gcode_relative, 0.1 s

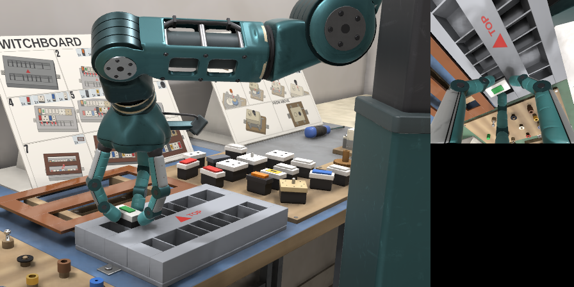R 119 354 50, 2 2 -100, -96 28 -2, 31, tips 0 -24 152, 20 12 152, -20 12 152. Base. Camera -674 336 340, 97 -11 -23, -11 -99 4

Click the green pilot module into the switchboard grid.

G91 G1 X0.6 Y0.3 Z5.3 A-0.3 B0.5 C0.0 S26.9
M100 (thumb) 0.0 2.2 1.0
M100 (index) -2.0 -1.2 0.5
M100 (middle) 2.5 -1.9 1.0
